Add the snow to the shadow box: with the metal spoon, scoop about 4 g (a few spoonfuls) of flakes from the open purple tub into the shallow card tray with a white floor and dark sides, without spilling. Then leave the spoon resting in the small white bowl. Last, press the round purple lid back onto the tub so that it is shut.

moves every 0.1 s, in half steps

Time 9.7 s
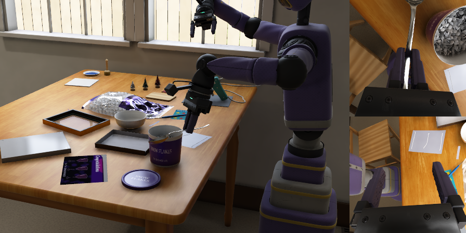C520 R523566643488557419407522530068e578566687 L507613530474596487461501592008e567566506

L543432568508548477500
L542440566508548474500
L537456553507544470500
L530472537505538464500
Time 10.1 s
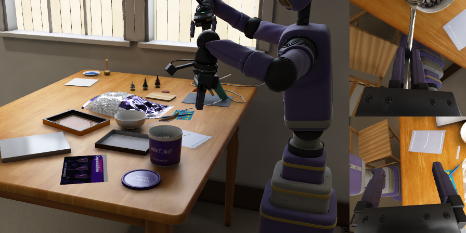C520 R523566643488557419407522530068e578566687 L515602542493600499494501600008e562568508

L523490520502532456500
L515502506499526456500e447516532
L508504501500514473500e468502521
L506498501
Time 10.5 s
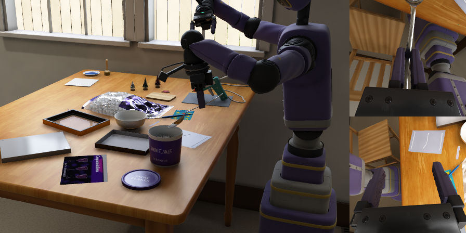C520 R522567643488557419407522530068e578566687 L517602544518598499510500600008e553571513

hold
hold
L494518502499500496500
L485538504498502491500
